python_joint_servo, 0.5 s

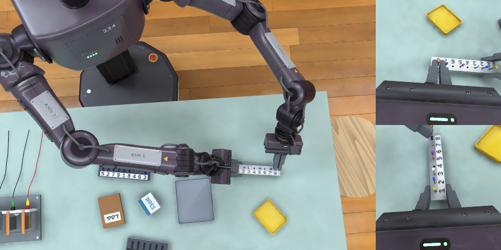R joints 81 -4 -109 55 -28 0 -86, 620 198 20, 36 56 -74, 85 -53 0, 30. L joints 39 45 -25 71 -59 -14 47, 675 313 53, 59 -37 -72, -53 -85 0, 4. Torso joints 732. Base. Camera 585 13 1332, -14 8 -99, 48 87 1
right.servo_j([1.414, -0.069, -1.896, 0.960, -0.492, -0.005, -1.500])
right.gripper.move(0.030)
left.servo_j([0.677, 0.783, -0.434, 1.235, -1.025, -0.249, 0.825])
left.gripper.move(0.004)
torso.move(0.732)
base.move(0.000, 0.000, 0.000)

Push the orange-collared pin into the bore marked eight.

right.servo_j([1.415, -0.070, -1.896, 0.957, -0.492, -0.001, -1.503])
right.gripper.move(0.001)
left.servo_j([0.688, 0.766, -0.455, 1.199, -1.026, -0.259, 0.809])
left.gripper.move(0.000)
